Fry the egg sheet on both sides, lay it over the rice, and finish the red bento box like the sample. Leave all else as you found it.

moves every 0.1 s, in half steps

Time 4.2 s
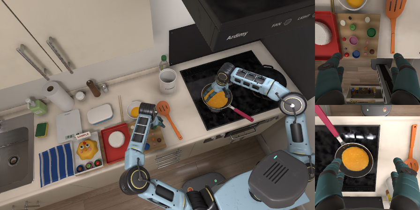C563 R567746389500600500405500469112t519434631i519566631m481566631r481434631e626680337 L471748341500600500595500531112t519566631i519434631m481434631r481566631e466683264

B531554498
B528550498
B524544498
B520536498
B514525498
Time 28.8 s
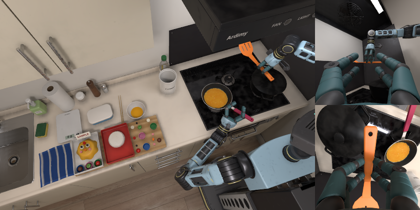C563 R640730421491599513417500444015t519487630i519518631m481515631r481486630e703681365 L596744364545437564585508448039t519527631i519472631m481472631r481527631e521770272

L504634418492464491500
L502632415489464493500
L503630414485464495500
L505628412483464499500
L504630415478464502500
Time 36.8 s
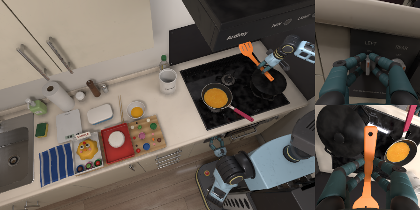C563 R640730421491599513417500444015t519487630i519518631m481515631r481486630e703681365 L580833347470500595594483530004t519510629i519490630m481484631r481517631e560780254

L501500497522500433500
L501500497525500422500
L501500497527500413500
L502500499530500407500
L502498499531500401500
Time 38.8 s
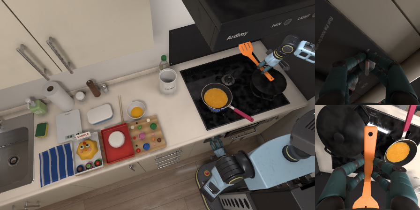C563 R639730421491599513417500444015t519487630i519518631m481515631r481486630e703681365 L580834347470501595439423481003t519508628i519489630m481483631r481516631e553781260

hold
hold
hold
hold
hold
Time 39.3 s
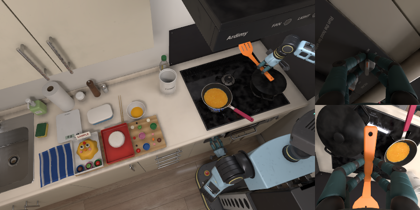C563 R639730421491599513417500444015t519487630i519518631m481515631r481486630e703681365 L580834347470501595438424481003t519508628i519489630m481483631r481516631e553781260

hold
Lt499492496i500521489r500477489
hold
hold
hold
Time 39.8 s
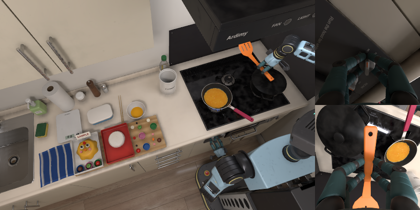C563 R639730421491599513417500444015t519487630i519518631m481515631r481486630e703681365 L580834347470501595438424481003t519508628i519489630m481483631r481516631e553781260

hold
hold
hold
hold
hold
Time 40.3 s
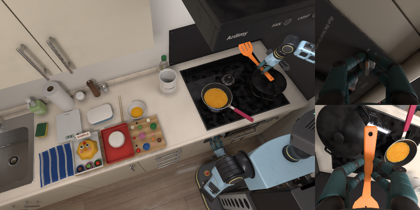C563 R639730421491599513417500444015t519487630i519518631m481515631r481486630e703681365 L580834347470501595438424481003t519508628i519489630m481483631r481516631e553781260

hold
hold
hold
hold
hold
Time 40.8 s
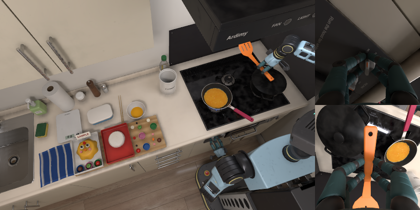C563 R639730421491599513417500444015t519487630i519518631m481515631r481486630e703681365 L580834347470501595438424481003t519508628i519489630m481483631r481516631e553781260

hold
hold
hold
hold
hold
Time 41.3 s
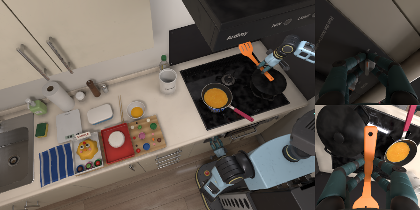C563 R639730421491599513417500444015t519487630i519518631m481515631r481486630e703681365 L580834347470501595438424481003t519508628i519489630m481483631r481516631e553781260

hold
hold
Lt499493497i500521488m500525488
hold
hold
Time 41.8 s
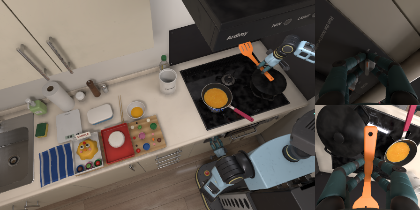C563 R639730421491599513417500444015t519487630i519518631m481515631r481486630e703681365 L580834347470501595438424481003t519508628i519489630m481483631r481516631e553781260

hold
hold
hold
hold
hold
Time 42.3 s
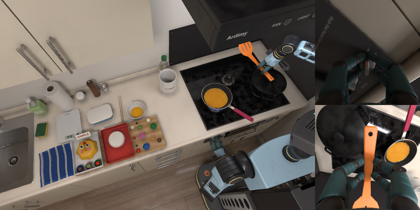C563 R639730421491599513417500444015t519487630i519518631m481515631r481486630e703681365 L580834347470501595438424481003t519508628i519489630m481483631r481516631e553781260

hold
hold
hold
hold
hold
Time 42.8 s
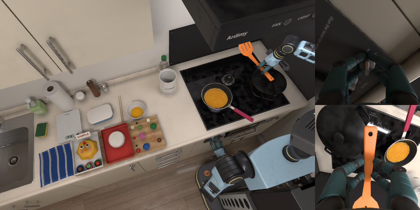C563 R639730421491599513417500444015t519487630i519518631m481515631r481486630e703681365 L580834347470501595438424481003t519508628i519489630m481483631r481516631e553781260

hold
hold
hold
hold
hold
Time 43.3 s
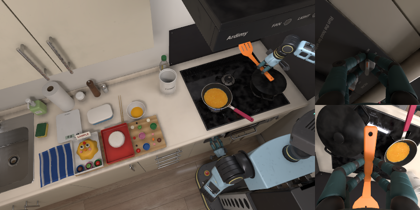C563 R639730421491599513417500444015t519487630i519518631m481515631r481486630e703681365 L580834347470501595438424481003t519508628i519489630m481483631r481516631e553781260

hold
hold
hold
hold
hold
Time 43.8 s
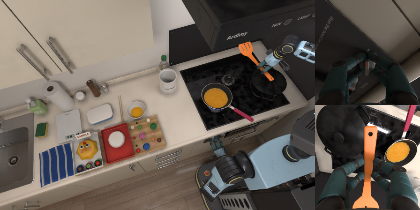C563 R639730421491599513417500444015t519487630i519518631m481515631r481486630e703681365 L580834347470501595438424481003t519508628i519489630m481483631r481516631e553781260

hold
hold
hold
hold
hold
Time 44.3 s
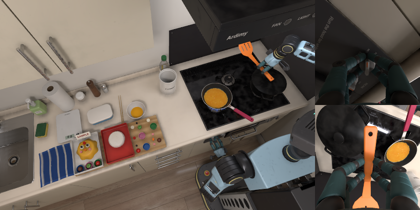C563 R639730421491599513417500444015t519487630i519518631m481515631r481486630e703681365 L580834347470501595438424481003t519508628i519489630m481483631r481516631e553781260

hold
hold
Ri501458473m501456463r501540471
hold
hold
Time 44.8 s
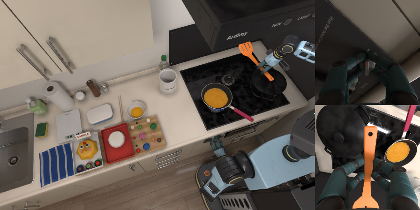C563 R639730421491599513417500444015t519487630i519518631m481515631r481486631e703681365 L580834347470501595438424481003t519508628i519489630m481483631r481516631e553781260

hold
hold
hold
hold
hold
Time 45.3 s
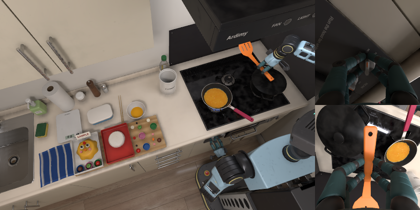C563 R639730421491599513417500444015t519487630i519518631m481515631r481486631e703681365 L580834347470501595438424481003t519508628i519489630m481483631r481516631e553781260

Lt499494498i501522488m501525488r501478490
hold
hold
hold
hold
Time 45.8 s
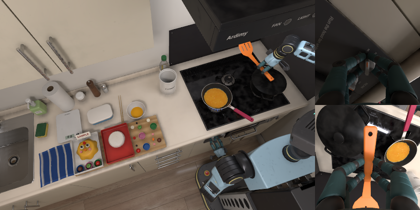C563 R639730421491599513417500444015t519487630i519518631m481515631r481486631e703681365 L580834347470501595438424481003t520508629i519489630m481483631r481516631e553781260

hold
hold
hold
hold
hold
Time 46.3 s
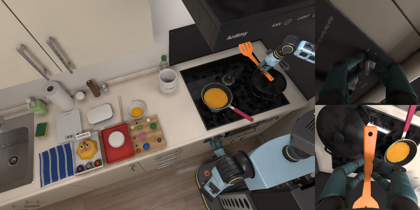C563 R639730421491599513417500444015t519487630i519518631m481515631r481486631e703681365 L580834347470501595439423481003t520508629i519489630m481483631r481516631e553781260

hold
hold
hold
hold
hold
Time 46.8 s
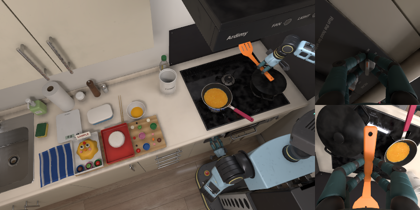C563 R639730421491599513417500444015t519487630i519518631m481515631r481486631e703681365 L580834347470501595439423481003t520508629i519489630m481483631r481516631e553781260

hold
hold
hold
Li501522487m501525487r501478489
Li501522487m501525487r501478489
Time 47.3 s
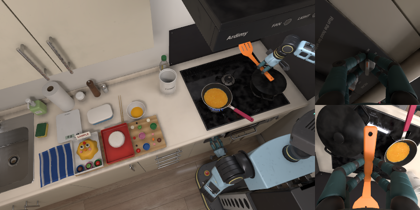C563 R639730421491599513417500444015t519487630i519518631m481515631r481486631e703681365 L580834347470501595439423481003t520508629i519489630m481483631r481516631e553781260

Li501522488m501525488r501478490
Li501522488m501525488r501478490
Li501522488m501525488r501478490
Li501522488m501525488r501478490
Li501522488m501525488r501478490
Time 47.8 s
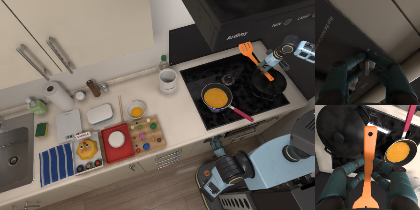C563 R639730421491599513417500444015t519487630i519518631m481515631r481486631e703681365 L580834347470501595439423481003t520508629i519489630m481483631r481516631e553781260

Li501522488m501525488r501478490
Li501522487m501525487r501478489
Li501522487m501525487r501478489
Li501522487m501525487r501478490
Li501523487m501525487r501478490
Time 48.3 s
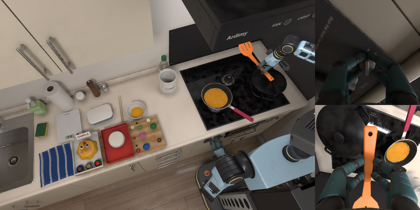C563 R639730421491599513417500444015t519487630i519518631m481515631r481486631e703681365 L580834347470501595439423481003t520508629i519489630m481483631r481516631e553781260

Li501523487m501525487r501478490
Li501523487m501525487r501478490
Li501523487m501525487r501478490
Li501523487m501525488r501478490
Lt498495498i501523487m501525488r501478490
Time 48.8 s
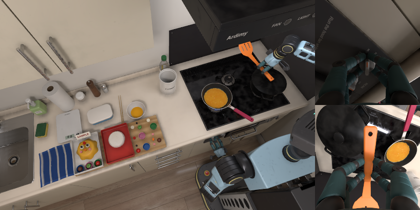C563 R639730421491599513417500444015t519487630i519518631m481515631r481486631e703681365 L580834347470501595439423481003t520508629i519489630m481483631r481516631e553781260

Li501523487m501525488r501478490
Li501523487m501525487r502478490
Li501523487m501525487r502478490
Li501523487m501525487r502478490
Li501523487m501525488r502478490
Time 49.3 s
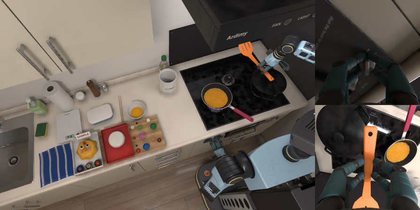C563 R639730421491599513417500444015t519487630i519518631m481515631r481486631e703681365 L580834347470501595438424481003t519508629i519489630m481483631r481516631e553781260

Li501523487m502525488r502478490
Li501523487m502525487r502478490
Li501523487m502525487r502478490
Li502523487m502525488r502478490
Li502523487m502525488r502478490
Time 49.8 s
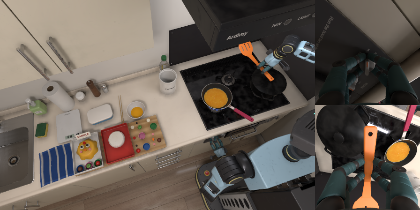C563 R639730421491599513417500444015t519487630i519518631m481515631r481486631e703681365 L580834347470501595438424481003t519508629i519489630m481483631r481516631e553781260

Li502523487m502525487r502478490
Li502523487m502525487r502478490
Li502523487m502525487r502478490
Li502523487m502525487r502478490
Li502523487m502525487r502478490
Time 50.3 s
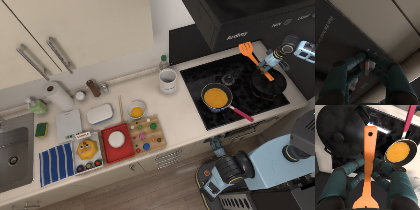C563 R639730421491599513417500444015t519487630i519518631m481515631r481486631e703681365 L580834347470501595438424481003t519508629i519489630m481483631r481516631e553781260

Li502523487m502525487r502478490
Li502523487m502525487r502478490
Li502523487m502525487r502478490
Li502523487m502525487r502478490
Li502523487m502525487r502478490
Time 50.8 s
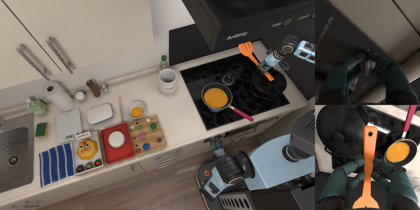C563 R639730421491599513417500444015t519487630i519518631m481515631r481486631e703681365 L580834347470501595438424481003t519508629i519489630m481483631r481516631e553781260

Li502523487m502525487r502478490
Li502523487m502525487r502478490
Li502523487m502525487r502478490
Li502523487m502525487r502478490
Li502523487m502525487r502478490
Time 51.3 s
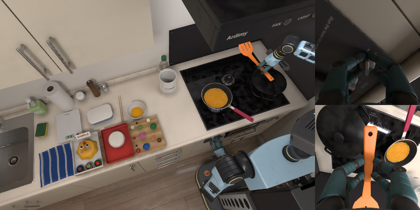C563 R639730421491599513417500444015t519487630i519518631m481515631r481486631e703681365 L580834347470501595438424481003t519508629i519489630m481483631r481516631e553781260

Li502523487m502525487r502478490
Li502523487m502525487r502478490
Li502523487m502525487r502478490
Li502523487m502525487r502478490
Li502523487m502525487r502478490
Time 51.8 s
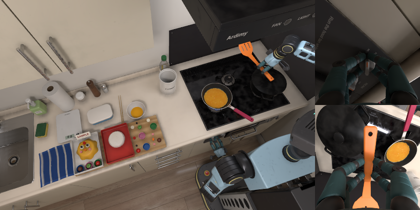C563 R639730421491599513417500444015t519487630i519518631m481515631r481486631e703681365 L580834347470501595438424481003t519508629i519489630m481483631r481516631e553781260

Li502523486m502525487r502478490
Li502523486m502525487r502478490
Li502523486m502525487r502478490
Li502523487m502525487r502478490
Li502523487m502525487r502478490
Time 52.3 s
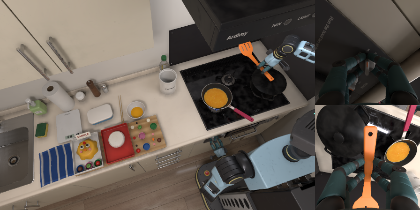C563 R639730421491599513417500444015t519487630i519518631m481515631r481486631e703681365 L580834347470501595438424481003t519508629i519489630m481483631r481516631e553781260

Li502523487m502525487r502478490
Li502523486m502525487r502478490
Li502523486m502525487r502478490
Li502523486m502525487r502478490
Li502523487m502525488r502478491
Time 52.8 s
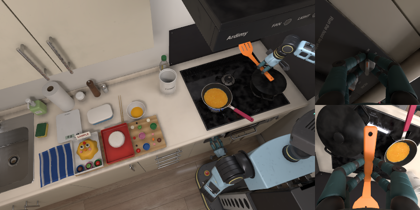C563 R639730421491599513417500444015t519487630i519518631m481515631r481486631e703681365 L580834347470501595438424481003t519508629i519489630m481483631r481516631e553781260

Rt499526486i501459473m501456463r501540470 Li502523487m502525488r502478491
Li502523487m502525487r502478490
Li502523487m502525488r502478490
Li502523487m502525488r502478490
Li502523487m502525488r502478490
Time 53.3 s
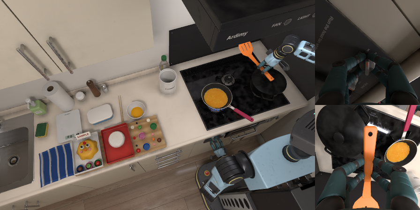C563 R639730421491599513417500444015t518487630i519518631m481515631r481486630e703681365 L580834347470501595438424481003t519508629i519489630m481483631r481516631e553781260

Li502523487m502525488r502478490
Li502523487m502525488r502478490
Li502523487m502525488r502478490
Li502523487m502525488r502478490
Li502523487m502525488r502478490
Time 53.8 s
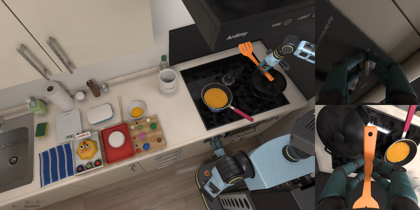C563 R639730421491599513417500444015t518487630i519518631m481515631r481486630e703681365 L580834347470501595438424481003t519508629i519489630m481483631r481516631e553781260

Li502523486m502525487r502478490
Li502523486m502525487r502478490
Li502523487m502525488r502478490
Li502523487m502525488r502478490
Li502523487m502525488r502478490
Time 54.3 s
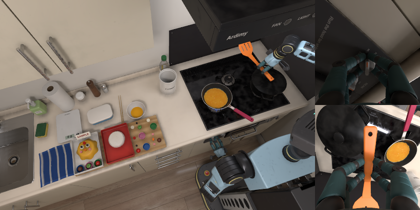C563 R639730421491599513417500444015t518487630i519518631m481515631r481486630e703681365 L580834347470501595438424481003t519508629i519489630m481483631r481516631e553781260

Li502523486m502525487r502478490
Li502523486m502525487r502478490
Li502523486m502525487r502478490
Li502523487m502525488r502478490
Li502523487m502525488r502478490
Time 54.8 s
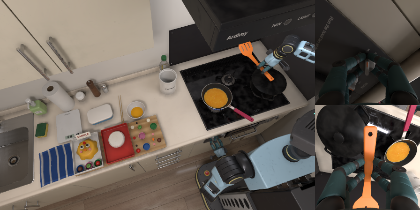C563 R639730421491599513417500444015t518487630i519518631m481515631r481486630e703681365 L580834347470501595438424481003t519508629i519489630m481483631r481516631e553781260

Li502523486m502525487r502478490
Li502523486m502525487r502478490
Li502523486m502525487r502478490
Li502523487m502525488r502478490
Li502523487m502525488r502478490
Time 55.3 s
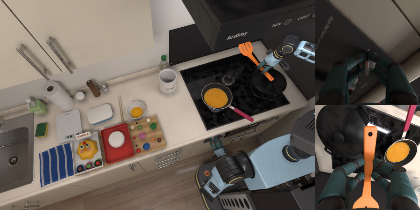C563 R639730421491599513417500444015t518487630i519518631m481515631r481486630e703681365 L580834347470501595438424481003t519508629i519489630m481483631r481516631e553781260

Li502523486m502525487r502478490
Li502523486m502525487r502478490
Li502523486m502525487r503478490
Li502523487m502525488r503478490
Li502523487m502525488r503478490
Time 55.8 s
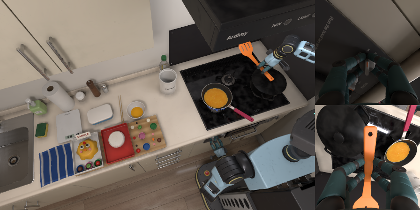C563 R639730421491599513417500444015t518487630i519518631m481515631r481486630e703681365 L580834347470501595438424481003t519508629i519489630m481483631r481516631e553781260

Li502523486m502525487r503478490
Li502523486m502525487r503478490
Li502523486m502525487r503478490
Li502523487m502525488r503478490
Li502523487m502525488r503478490
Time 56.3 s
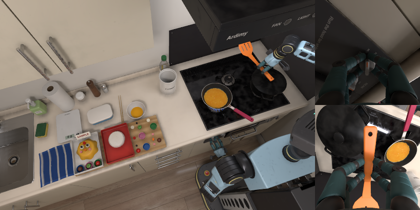C563 R639730421491599513417500444015t518487630i519518631m481515631r481486630e703681365 L580834347470501595438424481003t519508629i519489630m481483631r481516631e553781260

Li502523486m503525487r503478489
Li502523486m503525487r503478490
Li502523486m503525487r503478490
Li502523486m503525487r503478490
Li502523486m503525487r503478490
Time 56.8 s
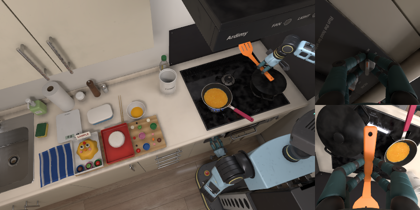C563 R639730421491599513417500444015t518487630i519518631m481515631r481486630e703681365 L580834347470501595438424481003t519508629i519489630m481483631r481516631e553781260

Li502523486m503525487r503478490
Li502523486m503525487r503478490
Li503523486m503525487r503478490
Li503523486m503525487r503478490
Li503523486m503525487r503478490
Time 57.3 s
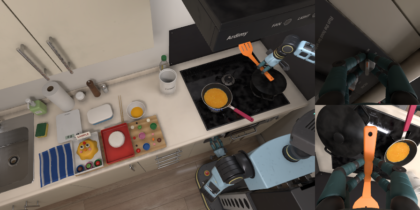C563 R639730421491599513417500444015t518487630i519518631m481515631r481486630e703681365 L580834347470501595438424481003t519508629i519489630m481483631r481516631e553781260

Li503523486m503525487r503478490
Li503523486m503525487r503478490
Li503523486m503525487r503478490
Li503523486m503525487r503478490
Li503523486m503525487r503478490
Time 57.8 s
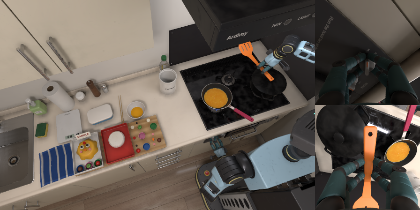C563 R639730421491599513417500444015t518487630i519518631m481515631r481486630e703681365 L580834347470501595438424481003t519508629i519489630m481483631r481516631e553781260

Li503523486m503525487r503478490
Li503523486m503525487r503478490
Li503523486m503525487r503478490
Li503523486m503525487r503478490
Li503523486m503525487r503478490
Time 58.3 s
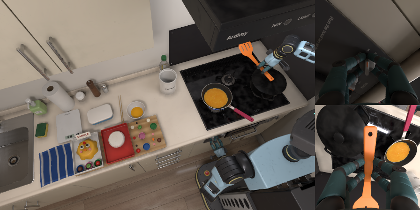C563 R639730421491599513417500444015t518487630i519518631m481515631r481486630e703681365 L580834347470501595438424481003t519508629i519489630m481483631r481516631e553781260

Li503523486m503526487r503478490
Li503523486m503526487r503478490
Li503523486m503525487r503478490
Li503523486m503525487r503478490
Li503523486m503525487r503478490
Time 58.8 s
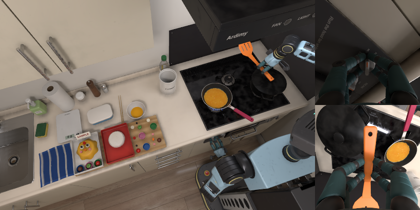C563 R639730421491599513417500444015t518487630i519518631m481515631r481486630e703681365 L580834347470501595438424481003t519508629i519489630m481483631r481516631e553781260

Li503523486m503526487r503478490
Li503523486m503526487r503478490
Li503523486m503525487r503478490
Li503523486m503525487r503478490
Li503523486m503526487r503478490
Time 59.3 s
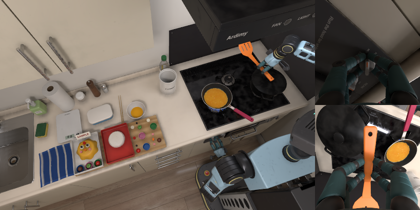C563 R639730421491599513417500444015t518487630i519518631m481515631r481486630e703681365 L580834347470501595438424481003t519508629i519489630m481483631r481516631e553781260

Li503523486m503526487r503478490
Li503523486m503526487r503478490
Li503523486m503525487r503478490
Li503523486m503525487r503478490
Li503523486m503526487r503478490
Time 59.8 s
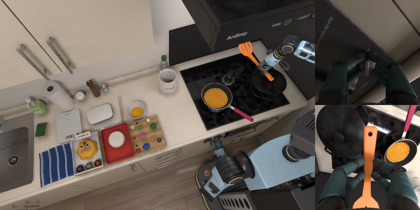C563 R639730421491599513417500444015t518487630i519518631m481515631r481486630e703681365 L580834347470501595438424481003t519508629i519489630m481483631r481516631e553781260

Li503523486m503526487r503478490
Li503523486m503526487r503478490
Li503523486m503526487r503478490
Li503523486m503526487r503478490
Li503523486m503526487r503478490
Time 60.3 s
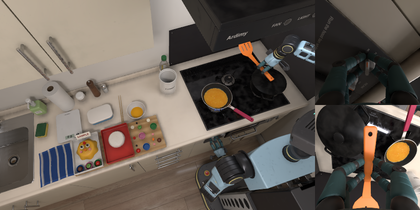C563 R639730421491599513417500444015t518487630i519518631m481515631r481486630e703681365 L580834347470501595438424481003t519508629i519489630m481483631r481516631e553781260

Li503523486m503526487r503478490
Li503523486m503526487r503478490
Li503523486m503526487r503478490
Li503523486m503526487r503478490
Li503523486m503526487r503478490
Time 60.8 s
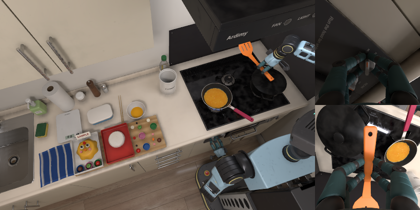C563 R639730421491599513417500444015t518487630i519518631m481515631r481486630e703681365 L580834347470501595438424481003t519508629i519489630m481483631r481516631e553781260

Li503523486m503526487r503478490
Li503523486m503526487r503478490
Li503523486m503526487r503478490
Li503523486m503526487r503478490
Li503523486m503526487r503478490
